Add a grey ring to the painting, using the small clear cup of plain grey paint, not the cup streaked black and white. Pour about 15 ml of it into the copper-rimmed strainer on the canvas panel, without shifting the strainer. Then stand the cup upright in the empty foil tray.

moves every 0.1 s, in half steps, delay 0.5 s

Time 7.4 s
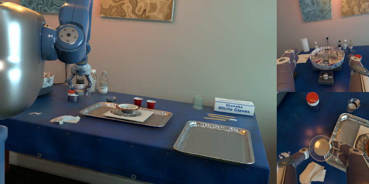C511 R437574606496589545600500509045t500465645i512528647m488525647e449453533 L317534606518507598597516481126t500575645i512426647m488426647e288461505

R553502500509536497500
R555502501509536497500
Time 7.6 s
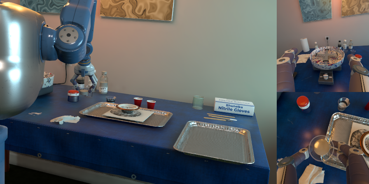C511 R443574607501588548600501497045t500465645i512528647m488525647e453453533 L317534606518507598597516481126t500575645i512426647m488426647e288461505

R556502500511536495500
R559504499513534492500
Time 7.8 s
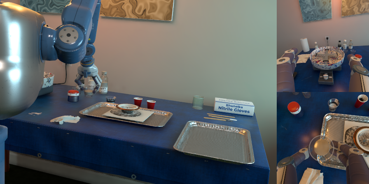C511 R448574607506586550599502484045t500465645i512528647m488525647e458454533 L317534606518507598597516481126t500575645i512426647m488426647e288461505

R559506499512534489500
R560506500514532487500
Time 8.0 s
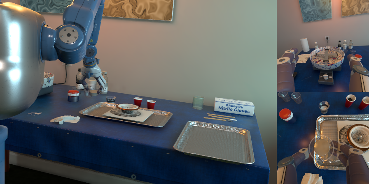C511 R454575608513585552596503471045t500465645i512528647m488525647e461455534 L317534606518507598597516481126t500575645i512426647m488426647e288461505

R563508500516530484500
R566508499517528483500
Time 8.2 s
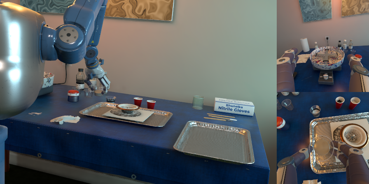C511 R460575609521583553591503459045t500465645i512528647m488525647e463456535 L317534606518507598597516481126t500575645i512426647m488426647e288461505

R569510499517528483500
R569510499518524481500
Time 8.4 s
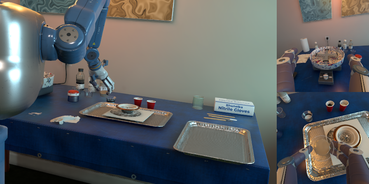C511 R466575609530579553586502449045t500465645i512528647m488525647e464458536 L317534606518507598597516481126t500575645i512426647m488426647e288461505

R566510499517518483500
R562508499513514485500
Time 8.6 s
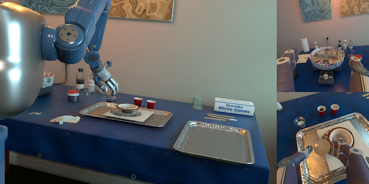C511 R473576610540574554580501440045t500465645i512528647m488525647e465460539 L317534606518507598597516481126t500575645i512426647m488426647e288461505

R554508499512510486500
R538504497507504490500
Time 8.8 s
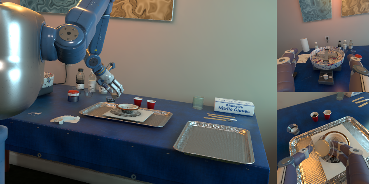C511 R480577610549568554573501432045t500465645i512528647m488525647e467464541 L317534606518507598597516481126t500575645i512426647m488426647e288461505

R525502495505500493500
hold
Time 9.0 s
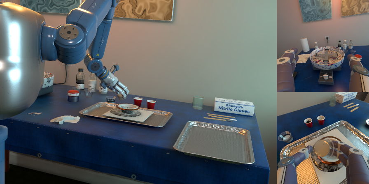C511 R487578611557562554568501427045t500465645i512528647m488525647e469468544 L317534606518507598597516481126t500575645i512426647m488426647e288461505

hold
hold
